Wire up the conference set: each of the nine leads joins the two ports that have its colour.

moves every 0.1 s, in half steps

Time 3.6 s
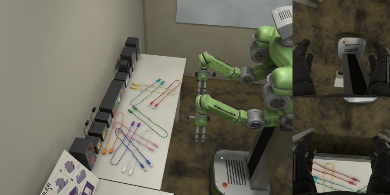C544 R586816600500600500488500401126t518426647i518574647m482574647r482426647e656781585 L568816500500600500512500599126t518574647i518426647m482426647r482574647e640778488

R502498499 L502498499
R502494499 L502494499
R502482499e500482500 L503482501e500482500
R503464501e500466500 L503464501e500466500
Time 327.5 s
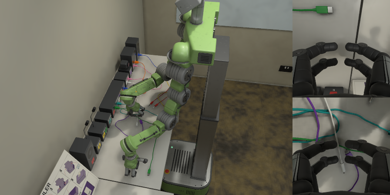C544 R471841560522595523596483476013t518485630i518515630m482515630r482486630e521769588 L467831444500600500477500403013t519515630i518485631m482485630r482515631e519786499

hold
R502500503498500501500
hold
hold
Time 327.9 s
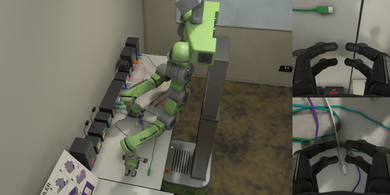C544 R471843560522595522596483476013t518485630i518515630m482515630r482486630e521769588 L468831444500600500477500403013t519515630i518485631m482485630r482515631e519786499

R501504490
R502510478
R501514477
R502518483
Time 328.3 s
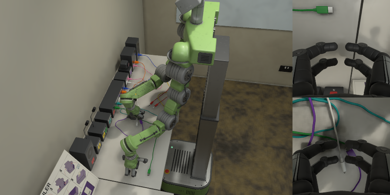C544 R471845556522595522596483476013t518485630i518515630m482515630r482486630e519769585 L468831444500600500477500403013t519515630i518485631m482485630r482515631e519786499

R502520492
R503520496
hold
R503502501
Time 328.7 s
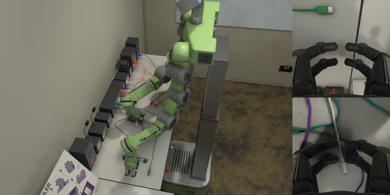C544 R471849554522595522596483476013t518485630i518515630m482514630r482486630e518770584 L468831444500600500477500403013t519515630i518485631m482485630r482515631e519786499

hold
Rm500500501
Rt500502500i500498500m500498501r500502500
Rt500505500i500496500m500496500r500505500
Ri500495500m500496500
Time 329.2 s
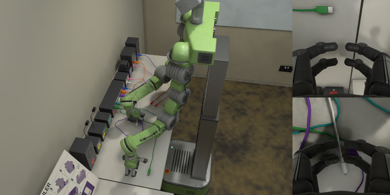C544 R471849554522595521596483476008t518489630i518512630m482512630r482489630e518770584 L468831444500600500477500403013t519515630i518485631m482485630r482515631e519786499

Rt500504500i500495500m500495500r500505500
Rt500503500i500495500r500505500
Rt500503500i500495500m500496500r500505500
Rt500504500i500495500m500501500r500499500
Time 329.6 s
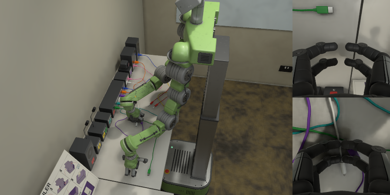C544 R471849554522595522596483476000t518492631i518507630m482509631r482492631e518770584 L468831444500600500477500403013t519515630i518485631m482485630r482515631e519786499

Rt500502500i500499500m500499500r500501500
Rt500503497i500495496m500493496r500507495
Rt500500498i500498498m500496498r500504498
Rr500504498
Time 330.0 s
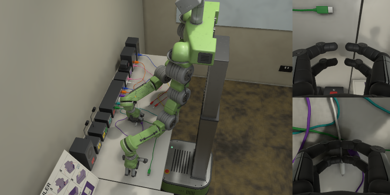C544 R471849554522595522596483476000t518493630i518506630m482509630r482492631e518770584 L468831444500600500477500403013t519515630i518485631m482485630r482515631e519786499

hold
hold
hold
R503498501
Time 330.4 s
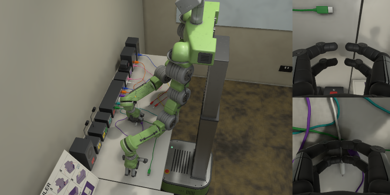C544 R471849554522595522596483476000t518492630i518506630m482509631r482492631e518770584 L468831444500600500477500403013t519515630i518485631m482485630r482515631e519786499

R503490501
R503480501
R501470502
R501466502
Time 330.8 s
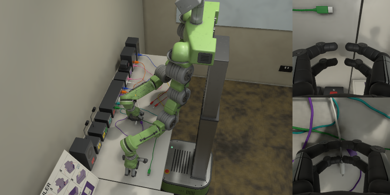C544 R470844554522595521596484476000t518492630i518506630m482509631r482492631e519769585 L468831444500600500477500403013t519515630i518485631m482485630r482515631e519786499

R504476503
hold
hold
hold
R499476507
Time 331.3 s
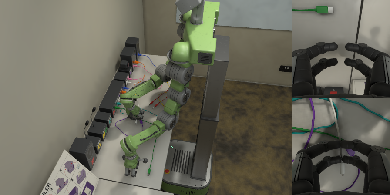C544 R471842554522595522596483476000t518492630i518506630m482509631r482492631e519768585 L468831444500600500477500403013t519515630i518485631m482485630r482515631e519786499

R496450518500506500500
R495440540500532500500
R496446562500562500500
R494468575500580500500
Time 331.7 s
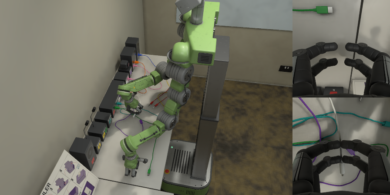C544 R470831562526595515587484454000t518492630i518506630m482509631r482492631e520766591 L468831444500600500477500403013t519515630i518485631m482485630r482515631e519786499

R492488580501588497500
R491500578501590497500
R489500575501590497500
R488500573500590500500
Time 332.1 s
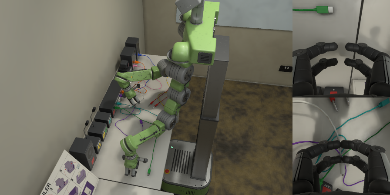C544 R467830578531595495540483410000t518492630i518506630m482509631r482492631e522771602 L467831444500600500477500403013t519515630i518485631m482485630r482515631e519786499

R485502572500588500500
R474520565500582500500
R463540553500572500500
R461546533500544500500
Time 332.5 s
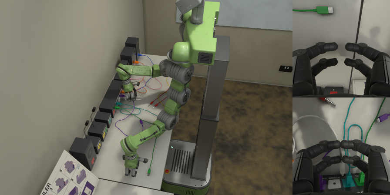C544 R461834591523595478480482404000t518492630i518506630m482509631r482492631e524778610 L468831444500600500477500403013t519515630i518485631m482485630r482515631e519786499

R468540516
R482522505501502502500
hold
Rt500507496i500490494m500488493r500513492
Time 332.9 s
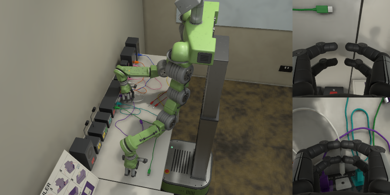C544 R456840593521595476473482405000t518492630i518506630m482509631r482492631e521779611 L467831444500600500477500403013t519515630i518485631m482485630r482515631e519786499

Rt500513492i500482487m500479486r500521485
R504500503t500515489i500478483m500475481r500525480
Rm500475481
Rt500514490i500478483m500475481r500525480
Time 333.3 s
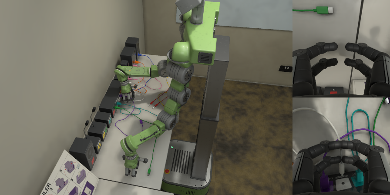C544 R457840593521595477474483405000t519495629i518505629m482508630r482493631e521779611 L468831444500600500477500403013t519515630i518485631m482485630r482515631e519786499

hold
hold
R491494505501496502500r500526480
R479492507500494504500
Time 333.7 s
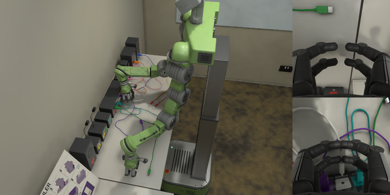C544 R456840593521595477475483405000t519495629i518505629m482508630r482493631e520779611 L468831444500600500477500403013t519515630i518485631m482485630r482515631e519786499

R479496507
R485502506
R489506504
R493506504
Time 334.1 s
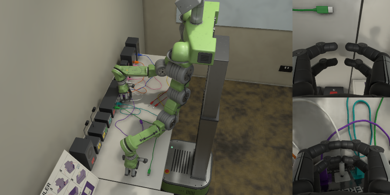C544 R452840594520595477477482404000t519495629i518505629m482508630r482493631e516778611 L467831444500600500477500403013t519515630i518485631m482485630r482515631e519786499

R491500505
R490496506
R483494507
R481494506m500474480
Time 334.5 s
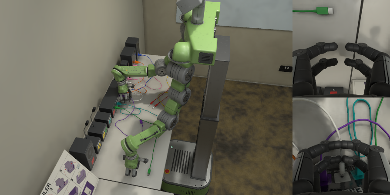C544 R451841594520595477476482404000t519495629i518505629m482508631r482493631e515777611 L468831444500600500477500403013t519515630i518485631m482485630r482515631e519786499

R479492507
R482492508t500514490
hold
hold
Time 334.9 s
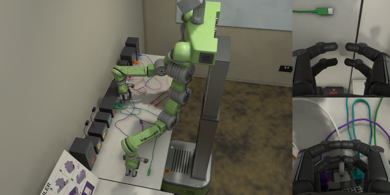C544 R451840594521595477476482404000t519495629i518505629m482508631r482493632e514777611 L468831444500600500477500403013t519515630i518485631m482485630r482515631e519786499

Rr500526478
R494494506
R506494503
R518498499
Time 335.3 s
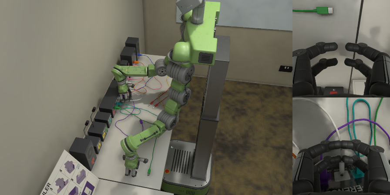C544 R451840594519596478477482404000t519495629i518505629m482508631r482493632e516777611 L468831444500600500477500403013t519515630i518485631m482485630r482515631e519786499

R528502496
R531498494
R534498495
R521498497
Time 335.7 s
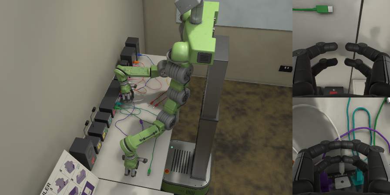C544 R457840593519596478477482404000t519495629i518505629m482508631r482493632e522780611 L467831444500600500477500403013t519515630i518485631m482485630r482515631e519786499

hold
hold
hold
hold
